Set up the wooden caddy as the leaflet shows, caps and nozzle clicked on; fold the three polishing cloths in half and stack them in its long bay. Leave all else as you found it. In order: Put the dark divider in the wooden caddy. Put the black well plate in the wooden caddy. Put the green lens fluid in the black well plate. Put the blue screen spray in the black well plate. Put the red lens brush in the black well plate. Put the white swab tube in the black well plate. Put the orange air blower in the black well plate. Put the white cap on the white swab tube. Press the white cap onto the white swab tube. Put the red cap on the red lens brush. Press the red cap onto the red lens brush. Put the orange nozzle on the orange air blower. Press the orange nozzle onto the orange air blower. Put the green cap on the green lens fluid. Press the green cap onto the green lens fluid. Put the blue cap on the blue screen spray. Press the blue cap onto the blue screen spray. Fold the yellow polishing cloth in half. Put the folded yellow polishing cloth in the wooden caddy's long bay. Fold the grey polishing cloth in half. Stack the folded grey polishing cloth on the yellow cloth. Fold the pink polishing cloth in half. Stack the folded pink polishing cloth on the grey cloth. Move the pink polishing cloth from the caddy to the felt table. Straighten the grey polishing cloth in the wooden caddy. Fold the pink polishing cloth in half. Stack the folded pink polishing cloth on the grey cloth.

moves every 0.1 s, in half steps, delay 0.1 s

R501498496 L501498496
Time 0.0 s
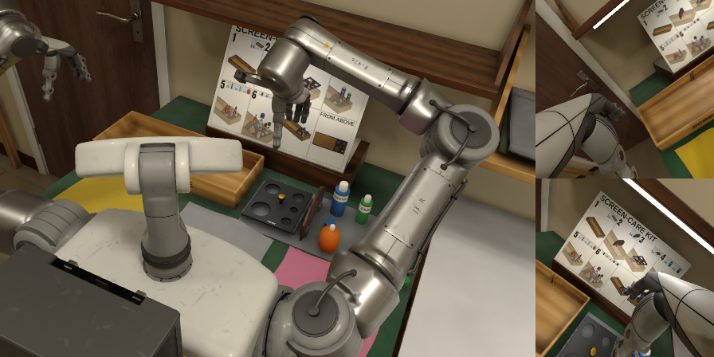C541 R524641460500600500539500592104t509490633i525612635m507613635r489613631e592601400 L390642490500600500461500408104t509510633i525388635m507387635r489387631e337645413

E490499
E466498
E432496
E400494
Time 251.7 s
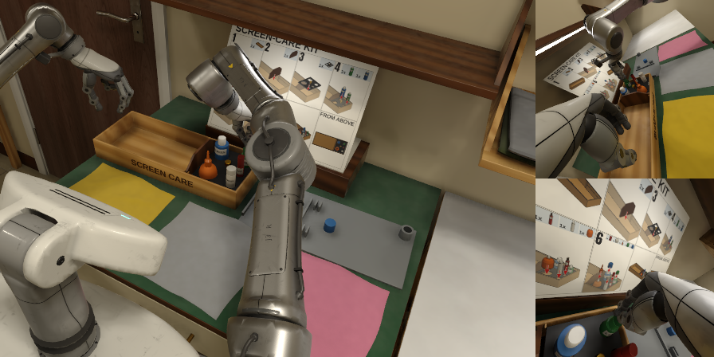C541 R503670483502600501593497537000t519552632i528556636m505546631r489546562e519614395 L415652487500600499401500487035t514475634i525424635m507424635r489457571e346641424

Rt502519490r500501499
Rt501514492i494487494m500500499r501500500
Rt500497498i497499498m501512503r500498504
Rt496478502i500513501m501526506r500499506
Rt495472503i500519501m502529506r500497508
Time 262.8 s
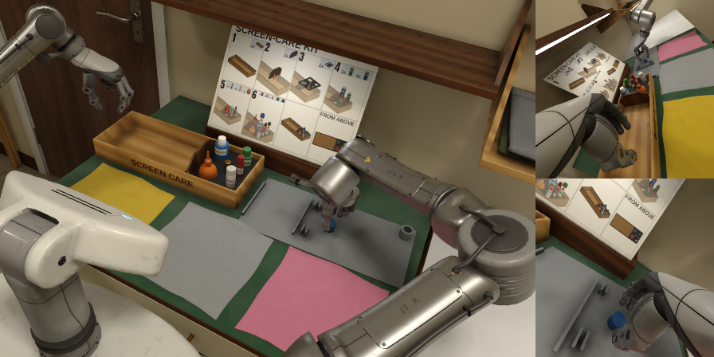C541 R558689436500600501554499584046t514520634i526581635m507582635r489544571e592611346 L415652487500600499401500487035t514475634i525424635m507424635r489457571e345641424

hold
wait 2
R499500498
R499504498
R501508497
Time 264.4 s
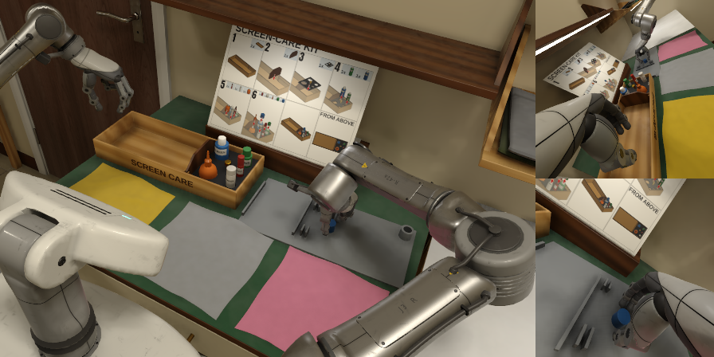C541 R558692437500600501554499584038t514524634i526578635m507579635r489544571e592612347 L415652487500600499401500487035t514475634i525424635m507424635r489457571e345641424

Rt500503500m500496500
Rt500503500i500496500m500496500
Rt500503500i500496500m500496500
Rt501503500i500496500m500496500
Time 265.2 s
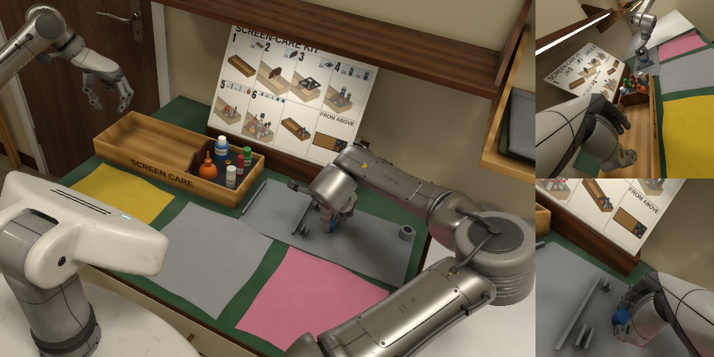C541 R558692437500600501554499584023t515530634i526569635m507570635r489544571e592612347 L415652487500600499401500487035t514475634i525424635m507424635r489457571e345641424

Rt500505498i499499499m500499499r500500499
Rt501511497i499498499m500497498r500500497
Rt501512497i499495499m500495498
Rt500510498r500500497
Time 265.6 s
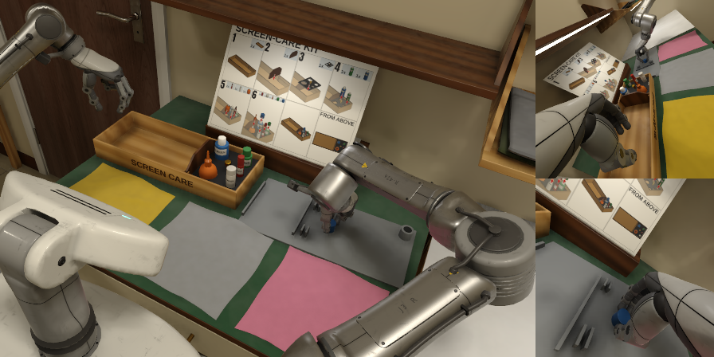C541 R558692437500600501554499584021t516532633i526569635m507570635r489544569e592612347 L415652487500600499401500487035t514475634i525424635m507424635r489457571e345641424

Rt500509498r500500497
Rt500509498r500500497
Rt500509498r500500497
Rt500509498r500501497
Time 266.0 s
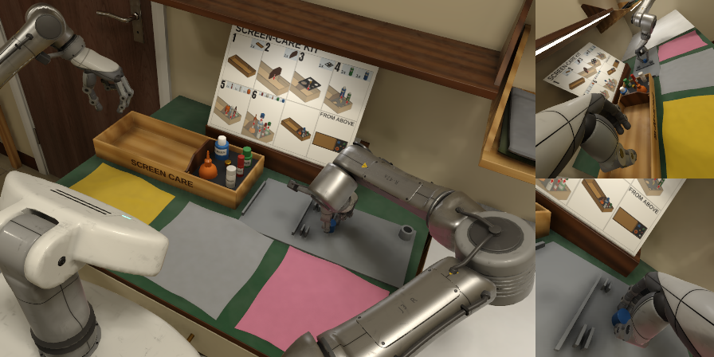C541 R558692437500600501554499584021t516532634i525569635m507569635r489544566e592612347 L415652487500600499401500487035t514475634i525424635m507424635r489457571e345641424

R501496497t500509498r500501497
R501484497t500509498r500501497
R499468498t500509498r500501498
R499452498t500509498r500501498
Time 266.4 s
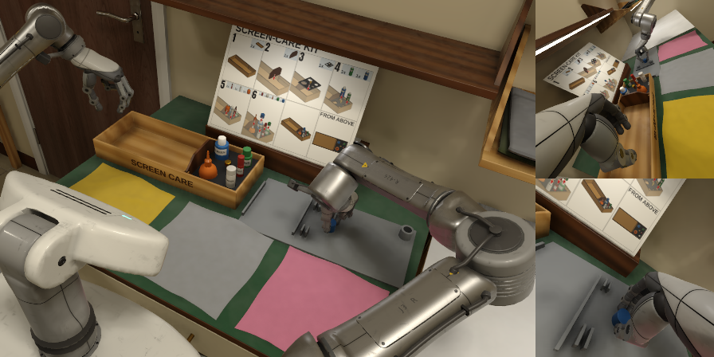C541 R558690437500600501554499584021t515532634i525569635m507569635r489545562e592611346 L415652487500600499401500487035t514475634i525424635m507424635r489457571e345641424

R496442502t500510498r500501499
R485442511t500510498r500501499
R472448520t499509497
R459458530t499509497
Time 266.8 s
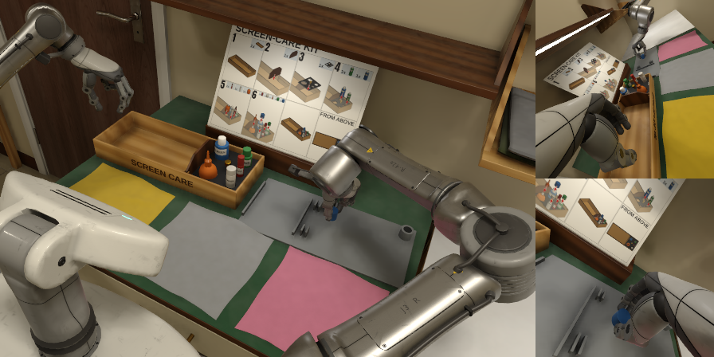C541 R556679438500600501554499584021t515532634i525569635m507569635r489546560e590607347 L415652487500600499401500487035t514475634i525424635m507424635r489457571e345641424

R452462535t499509497
R449464537t499509498e460482547
R448464535t499509498
R449464537500500500500t499509498
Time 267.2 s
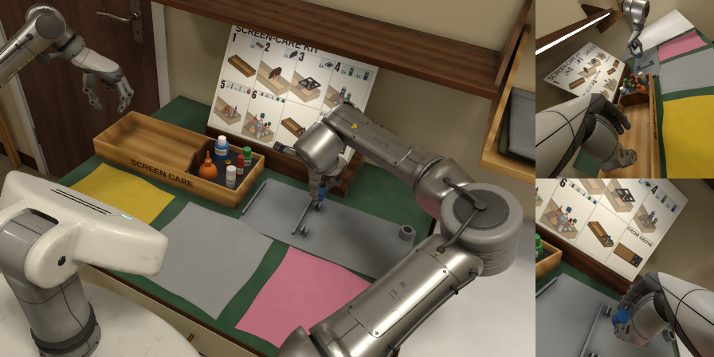C541 R546671446500600500554500584021t515532634i525569635m507569635r489546560e582603356 L415652487500600499401500487035t514475634i525424635m507424635r489457571e345641424

R449464537t499510498
R449464537t499510498
R450466536t499509498
R449470537501500502500t499509497
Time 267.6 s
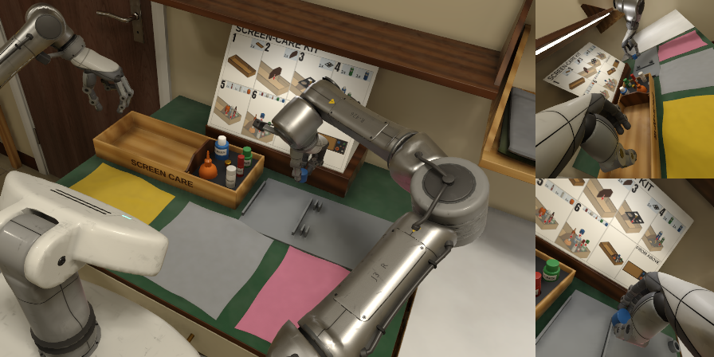C541 R535664454500600500554500584021t515532634i525569635m507569635r489546560e573600365 L415652487500600499401500487035t514475634i525424635m507424635r489457571e345641424

R447478538t498509497
R443488539t498509497
R441494540t498509498
R441496540t498509498
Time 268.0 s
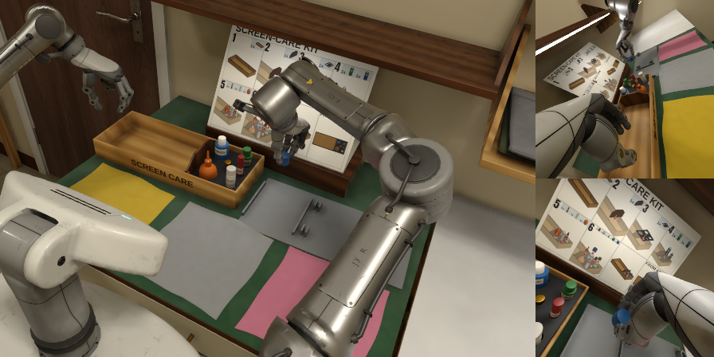C541 R523661463499600499554501584021t516532634i525569635m507569635r489546560e562601374 L415652487500600499401500487035t514475634i525424635m507424635r489457571e345641424

R444498541t498509498
R444498541t498510498m500496499
R444498541t498510498
R441498540t498509498
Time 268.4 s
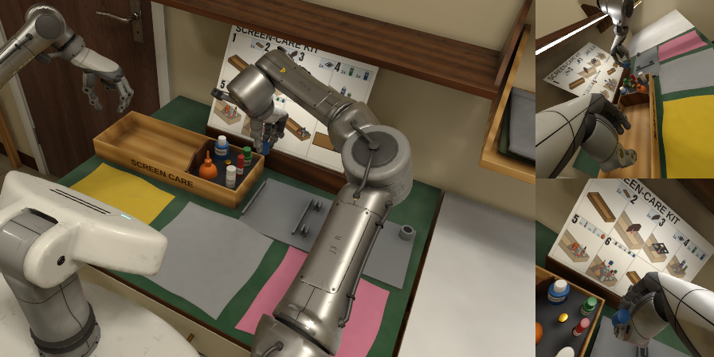C541 R510660472499600499554501584021t515532634i525569635m507569635r489546560e549603383 L415652487500600499401500487035t514475634i525424635m507424635r489457571e345641424

R441498540t498509497
R441498540t498509497
R441498540t498509497
R441498540t497509497
